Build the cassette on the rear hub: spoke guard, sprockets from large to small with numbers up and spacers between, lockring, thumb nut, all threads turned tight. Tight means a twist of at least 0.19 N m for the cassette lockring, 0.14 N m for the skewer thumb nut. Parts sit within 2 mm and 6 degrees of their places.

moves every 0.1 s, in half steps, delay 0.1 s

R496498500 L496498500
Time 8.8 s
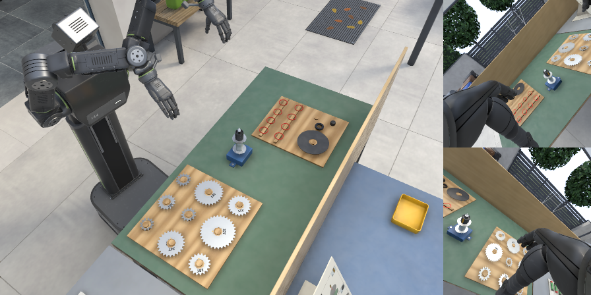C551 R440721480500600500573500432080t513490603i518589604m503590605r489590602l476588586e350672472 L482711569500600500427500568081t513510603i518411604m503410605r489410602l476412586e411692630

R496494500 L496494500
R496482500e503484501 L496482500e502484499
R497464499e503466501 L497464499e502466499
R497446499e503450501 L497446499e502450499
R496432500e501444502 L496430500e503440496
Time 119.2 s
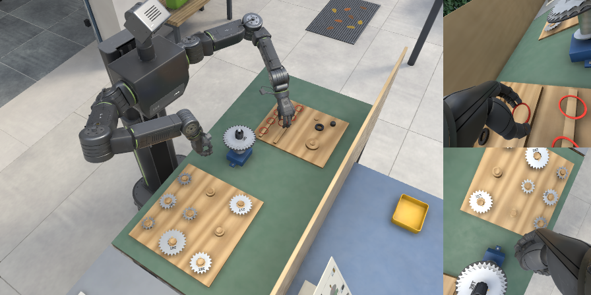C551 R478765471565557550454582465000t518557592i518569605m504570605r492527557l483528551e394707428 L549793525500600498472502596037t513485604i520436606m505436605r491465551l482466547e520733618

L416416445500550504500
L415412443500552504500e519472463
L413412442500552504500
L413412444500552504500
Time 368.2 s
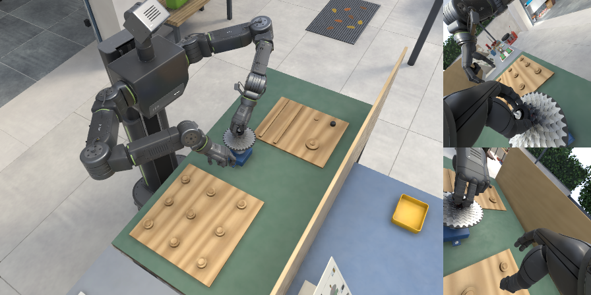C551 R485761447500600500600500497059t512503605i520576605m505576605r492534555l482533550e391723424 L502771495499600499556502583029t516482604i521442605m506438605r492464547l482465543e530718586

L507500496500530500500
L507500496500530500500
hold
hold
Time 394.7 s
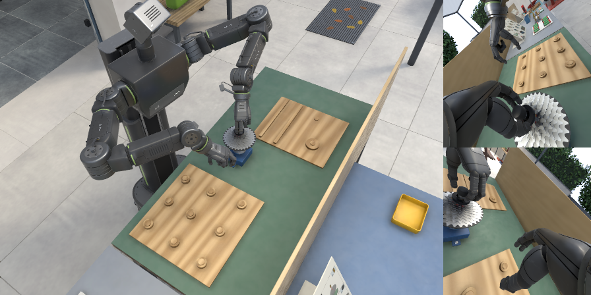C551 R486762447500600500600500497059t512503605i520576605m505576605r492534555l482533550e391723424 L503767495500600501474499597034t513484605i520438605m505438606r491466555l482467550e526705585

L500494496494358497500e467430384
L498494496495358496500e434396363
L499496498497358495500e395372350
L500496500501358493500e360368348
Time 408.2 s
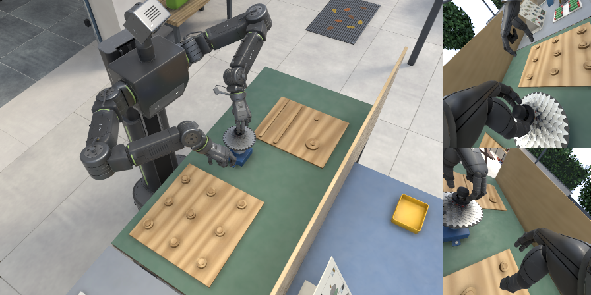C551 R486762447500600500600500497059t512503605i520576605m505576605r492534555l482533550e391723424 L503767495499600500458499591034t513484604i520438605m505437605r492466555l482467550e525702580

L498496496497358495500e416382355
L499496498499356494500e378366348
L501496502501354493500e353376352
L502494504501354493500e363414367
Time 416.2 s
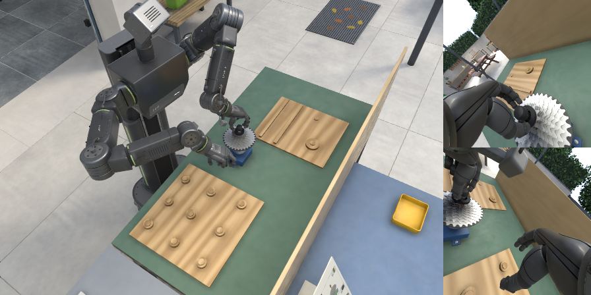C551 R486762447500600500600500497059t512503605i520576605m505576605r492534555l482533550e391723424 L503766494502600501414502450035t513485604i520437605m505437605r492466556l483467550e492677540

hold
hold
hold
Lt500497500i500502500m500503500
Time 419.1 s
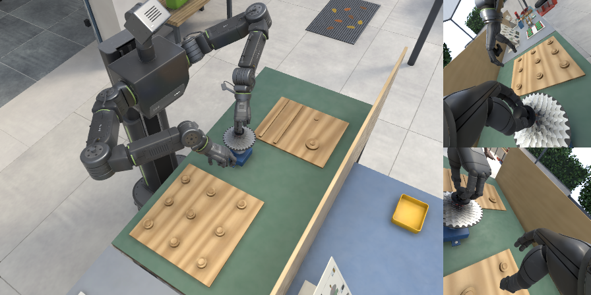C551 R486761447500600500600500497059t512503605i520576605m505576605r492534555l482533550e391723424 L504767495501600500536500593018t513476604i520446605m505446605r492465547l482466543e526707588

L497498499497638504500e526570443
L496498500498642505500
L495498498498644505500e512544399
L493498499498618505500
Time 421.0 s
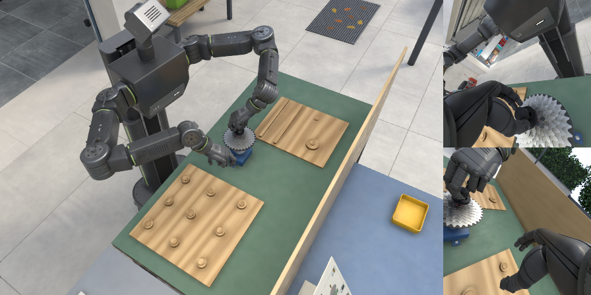C551 R486762447500600500600500497059t512503605i520576605m505576605r492534555l482533550e391723424 L503766494498600499598502521031t514483605i520440605m506439605r491466548l481465544e530719570

Ll501501504
L498500501500472500500r500500502l500500502
L499500503500430500500l500500502e500486555
L499500503500392500500r500500502
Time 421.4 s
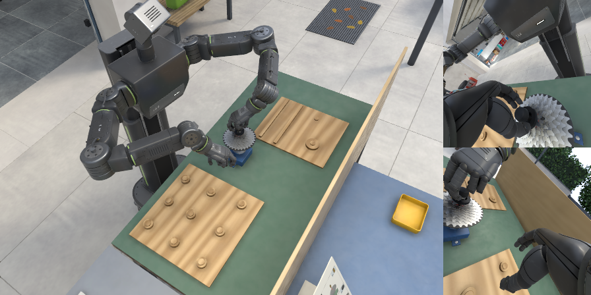C551 R486762447500600500600500497059t512503605i520576605m505576605r492534555l482533550e391723424 L503766494499600499596502528035t513485605i520438605m506437605r491466552l482467548e530719573

L500498504500370500500
L497496504498362501500t500499500r500500502l501500501e482444580
L496496502496364502500
L494496501494368501500
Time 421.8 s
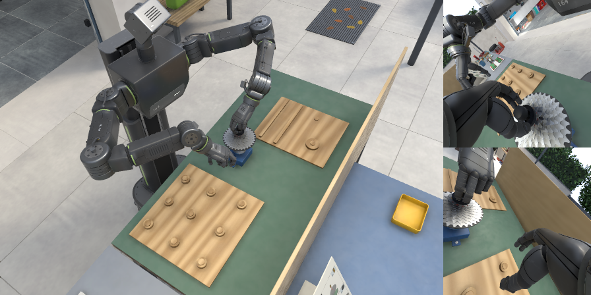C551 R486761447500600500600500497059t512503605i520576605m505576605r492534555l482533550e391723424 L504767495501600500557499582034t513484605i520438605m506437605r491466554l482467550e528711586

L492496502496372500500e478444510
L494496501496372500500e489468488
L496494500496368500500
L498494496493362499500
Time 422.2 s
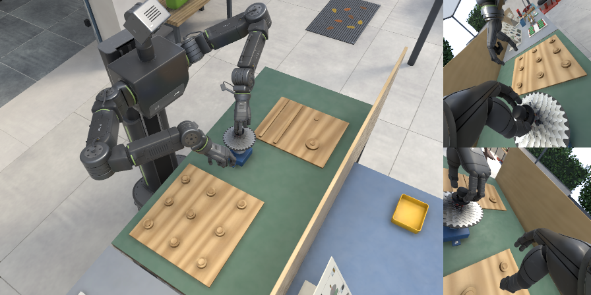C551 R486762447500600500600500497059t512503605i520576605m505576605r492534555l482533550e391723424 L503767495500600501490499599034t513484605i520438605m506437605r491466555l482467550e525703586

L500494496494358497500e476444392
L497494495495356496500e446410365
L498494496497354495500e406380350
L499496498499354494500e368370346
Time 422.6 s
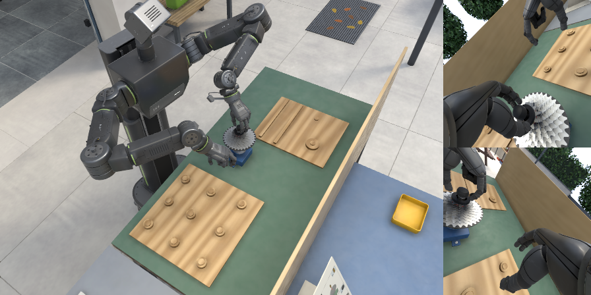C551 R486762447500600500600500497059t512503605i520576605m505576605r492534555l482533550e391723424 L503767494499600500424499565034t513484605i520438605m506437605r491466555l482467550e519692568

L501496502501354493500e349386354
L504494503501352493500e368428368
L502494504501352493500e386462384
L501494502500364496500e401482399
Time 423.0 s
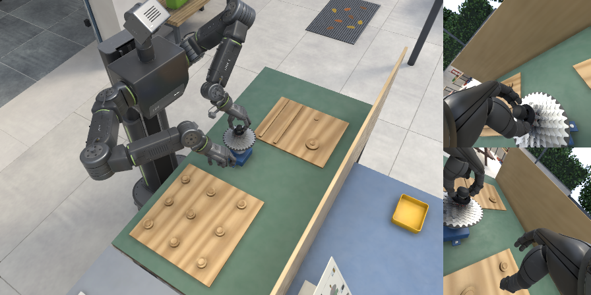C551 R485761447500600500600500497059t512503605i520576605m505576605r492534555l482533550e391723424 L503767494500600500400501492034t513484605i520438605m506437605r491466555l482467550e499678547

L498496501500404496500
L497496499499446498500
hold
L499498503500492500500
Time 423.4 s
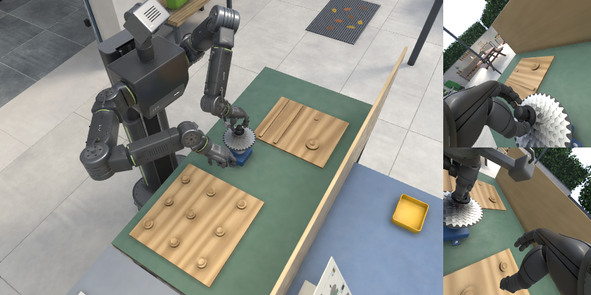C551 R486762447500600500600500497059t512503605i520576605m505576605r492534555l482533550e391723424 L503766494502600501417502444034t513484605i520438605m506437605r491466555l482467550e490676539

hold
hold
Lt499496500i500502501m500504500
Lt499495500i500504501m500505500
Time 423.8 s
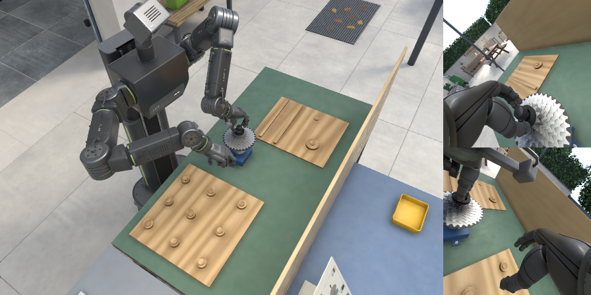C551 R486762447500600500600500497059t512503605i520576605m505576605r492534555l482533550e391723424 L503766494502600501418502442032t513483605i520438605m506438605r491466555l482467550e490677539

Lt500495500i500505500m500505500
L500500504t500495500i500507500m500506500
Lt500495500i500507500m500506500
Lt500495500i500501500m500500499
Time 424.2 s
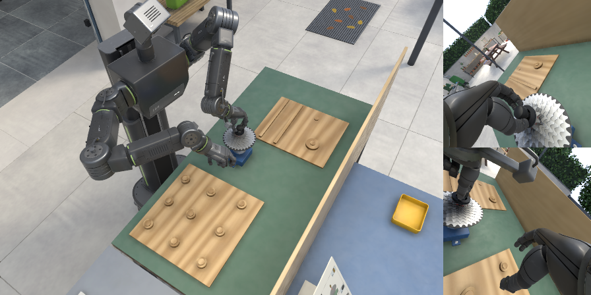C551 R486762447500600500600500497059t512503605i520576605m505576605r492534555l482533550e391723424 L503766494502600501418502443020t513477605i521444606m506444606r491466555l482467550e490677539

Lt500499499i499503499m500502499
Lt500494498i499505498m500504498l500500499
Lt501490497i499508498m499507498r500500498l500500498
Lt501492498
L496498502500510500500i499506499m500505499r500500498l501500498e494496501
L498498501500548500500r500500498l501500498e497486520
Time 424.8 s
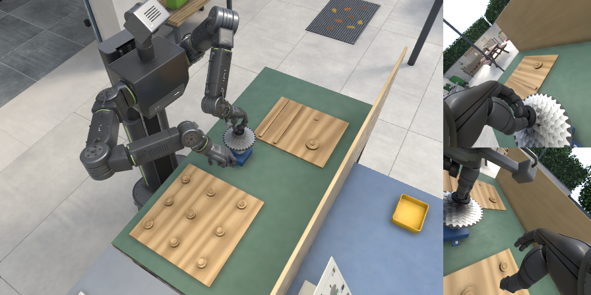C551 R486762447500600500600500497059t512503605i520576605m505576605r492534555l482533550e391723424 L503766494502600501418502443018t513476604i521446606m505445605r491466553l482467548e490676539

L499498503500588500500r500500498e516482546
L497498504500620500500t500491497i499506498m500506498r500500498l500500498e557494576
L497498504500636500500t500489497i499506498r500500498l500500498e587512599
L497500504500642500500i499507498r500500498e610534616
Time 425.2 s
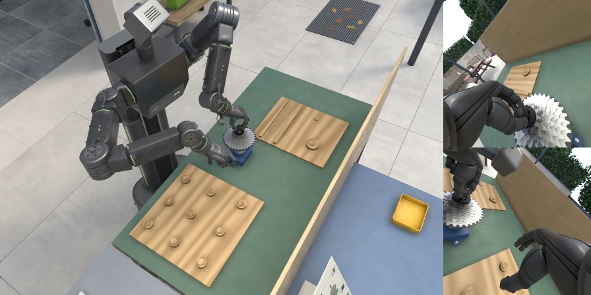C551 R485761447500600500600500497059t512503605i520576605m505576605r492534555l482533550e391723424 L503766494502600501401502485018t513476604i521446606m505445605r492466551l482467546e496675549

L496498502498644501500r500499498l500499498e624562631
L495498503498644501500r500499498e637602647
L496498502498644501500m500506498e626624650
L499498503497642499500e600630644
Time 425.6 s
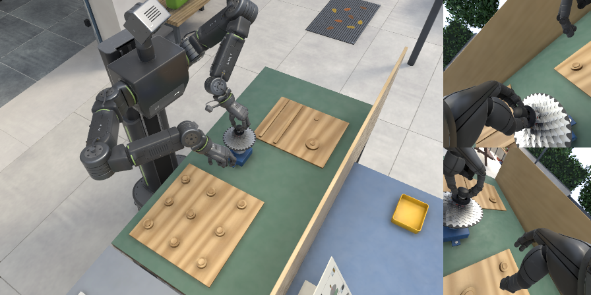C551 R486762447500600500600500497059t512503605i520576605m505576605r492534555l482533550e391723424 L503767494501600500420501560017t512475604i521447605m505444606r492466548l482466544e516687570

L500498504497642499500
L500498504497638499500
L501498502496636500500e528572560
L500498500496632502500
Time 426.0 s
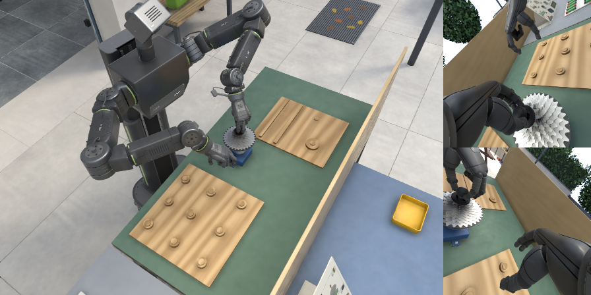C551 R486762447500600500600500497059t512503605i520576605m505576605r492534555l482533550e391723424 L503767495501600501493499600017t512475604i521447605m505444606r492466548l482466544e524701586

L500498500495630503500
L500498500496634502500
L499498498497638504500
L497496499498644505500e519558413
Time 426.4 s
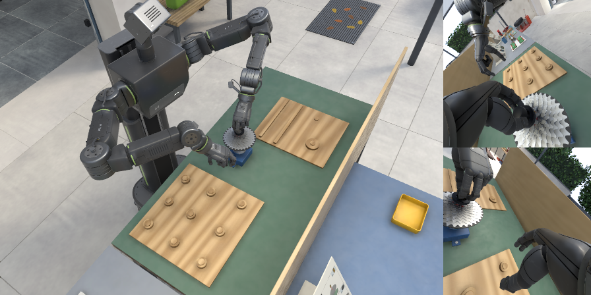C551 R486761447500600500600500497059t512503605i520576605m505576605r492534555l482533550e391723424 L504767495501600500553499585017t513475604i521447605m505445605r492466548l482466544e529714585

L497496499498644505500
L496496500498616505500
L495496498500572504500
hold
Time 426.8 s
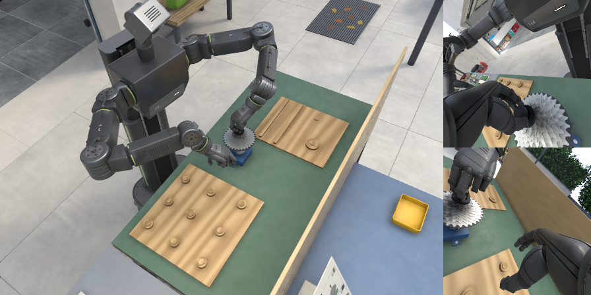C551 R486762447500600500600500497059t512503605i520576605m505576605r492534555l482533550e391723424 L504767494499600499595501531017t514475604i521447605m505445605r492466548l482466544e530720572

hold
hold
hold
L496498500500502500500t498490497i499505498m500505498r500499499
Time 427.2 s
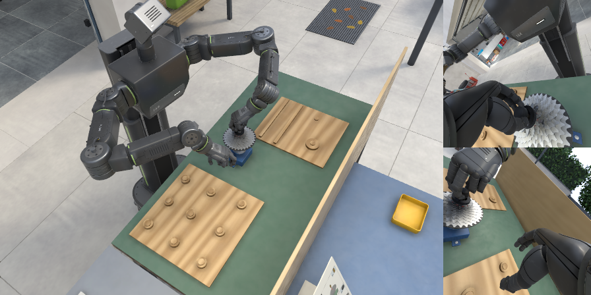C551 R486761447500600500600500497059t512503605i520576605m505576605r492534555l482533550e391723424 L504767494498600499598502522017t514476604i521447605m505446605r492466548l482466544e530720571

Lt499495499i499502499m500502499
Lt501500500i500499500m500499500r500501500
Lt500501500i500499500r500501501
Lt500501500i500498500m500498500
Lt499501500i500498500m500497500
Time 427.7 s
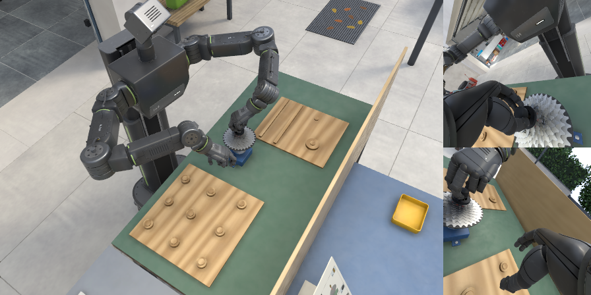C551 R486761447500600500600500497059t512503605i520576605m505576605r492534555l482533550e391723424 L503767494498600499598502521021t515478605i521446605m505445605r492466548l482466544e530720570

Lt499503500i500496500m500496500
Lt498507499i500492500m500494500r500500502l500500501
Lr500499504l500501504
Lt499503500i499496500r500500504
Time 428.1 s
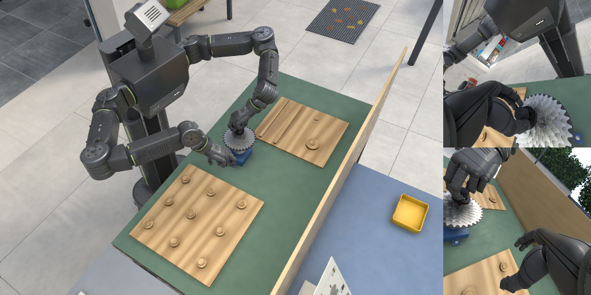C551 R486762447500600500600500497059t512503605i520576605m505576605r492534555l482533550e391723424 L503766494498600499598502521034t513484604i521438605m505438605r492466550l482466545e530720570

L499498503500498500500t499500500
L499498503500468500500r500500502l500500501e500488525
L499498503500426500500r500500502l500500501
L499498503499388498500l500500501
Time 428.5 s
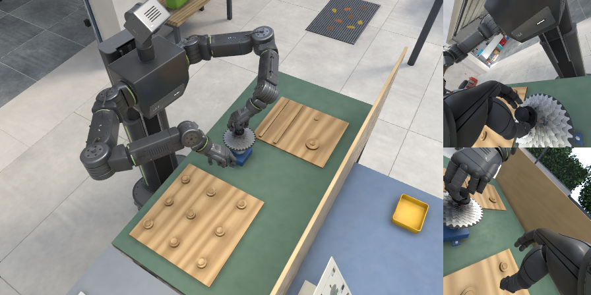C551 R486762447500600500600500497059t512503605i520576605m505576605r492534555l482533550e391723424 L503767494498600499596502529035t513485604i520437605m505437605r492466553l482467548e530719574

L497498504500366500500r500500502l500500501e489460590
L497498504498362501500l501500501
L496496502496362502500l501500501
L494496501494368501500
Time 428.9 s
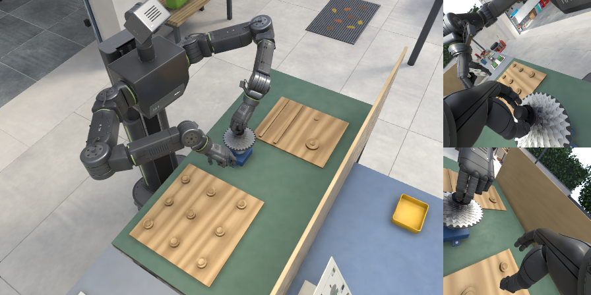C551 R486761447500600500600500497059t512503605i520576605m505576605r492534555l482533550e391723424 L504767495501600501546499589035t513484604i520437605m505437605r492466555l482467549e528711586

L491496500494372501500l500500501e480446509
L491494500494372501500e491470482
L495494498496366500500e494474451
L498494496495360498500
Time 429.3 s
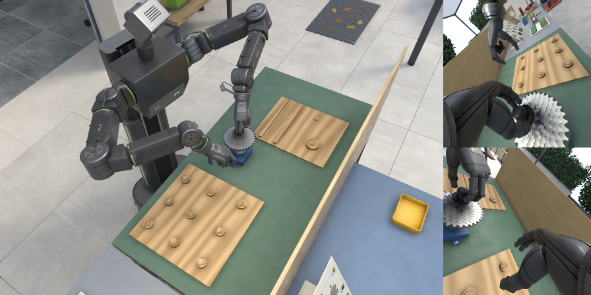C551 R486761447500600500600500497059t512503605i520576605m505576605r492534555l482533550e391723424 L503767495500600501487499599035t512484604i520437605m505437605r492466556l482467550e525704585

L500494496494356497500e469434387
L500494496494354494500e435396362
L499494498497354495500e394368348
L500494500499352494500e358366345
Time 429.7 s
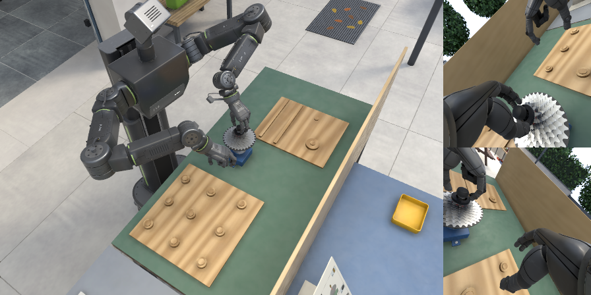C551 R486762447500600500600500497059t512503605i520576605m505576605r492534555l482533550e391723424 L503767494499600500422499562035t512484604i520437605m505437605r492466556l482467550e518691567

L503494501501352493500e356398354
L504494503501350493500e374440370
L501494502502352495500e389468385
L499496503500366496500e408488404
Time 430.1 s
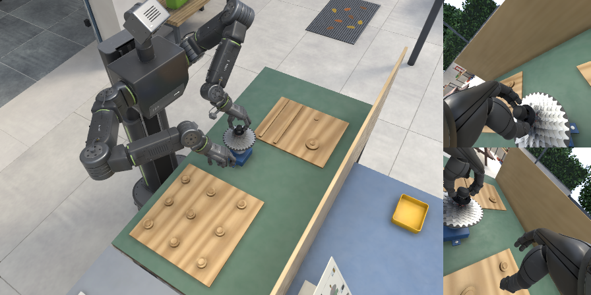C551 R485761447500600500600500497059t512503605i520576605m505576605r492534555l482533550e391723424 L503767494501600500401501487035t512484604i520437605m505437605r492466556l482467550e498678546

L496496500501406497500
L496496500
hold
hold
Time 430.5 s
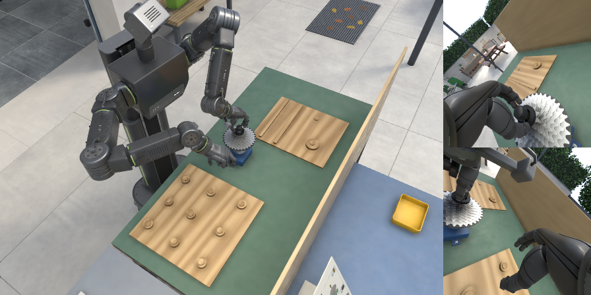C551 R486762447500600500600500497059t512503605i520576605m505576605r492534555l482533550e391723424 L503766494502600501419502441035t512484604i520437605m505437605r492466556l482467550e490677539

hold
hold
Lt500497500i500504500m500504500
Lt500496500i500505500m500505500
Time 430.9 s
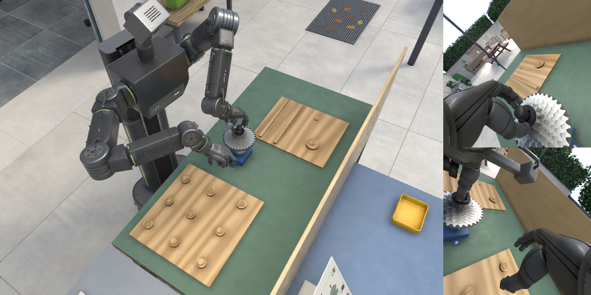C551 R486762447500600500600500497059t512503605i520576605m505576605r492534555l482533550e391723424 L503766494502600502420502440033t513484604i520438605m505438605r492466556l482467550e490677539

Lt500496500i500505500m500505500
Lt500496500i500505500m500505500
Lt500497500i500505500m500505500
Lt500497500i500501500m500501500
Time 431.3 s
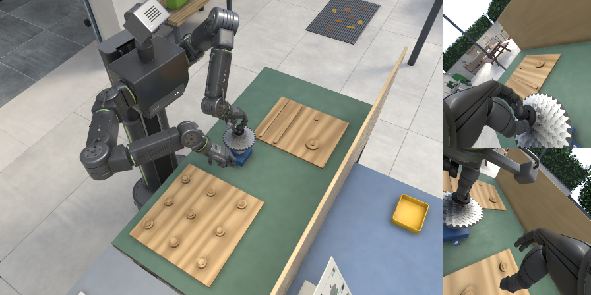C551 R486762447500600500600500497059t512503605i520576605m505576605r492534555l482533550e391723424 L503766494502600502420502440023t513479604i520444606m505444606r492466556l482467550e490677539

L499500503t500496500
Lt500496500
Lt500496500
Lt500499499i500503499m500503499
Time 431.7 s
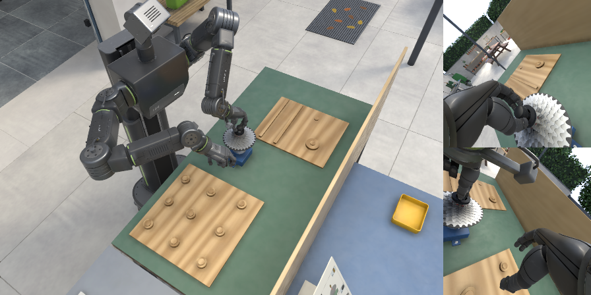C551 R486762447500600500600500497059t512503605i520576605m505576605r492534555l482533550e391723424 L503766494502600502420502440020t513476604i520443606m505443606r492466556l482467550e490677539

Lt500495498i499506498m500506498r500500498l500500499
Lt501490497i499507498m500507497l500500498
L499498503499512498500r500500497l501500498
L498498501499552498500l501500498
L499498503500594500500m499505499r500500498l501500498
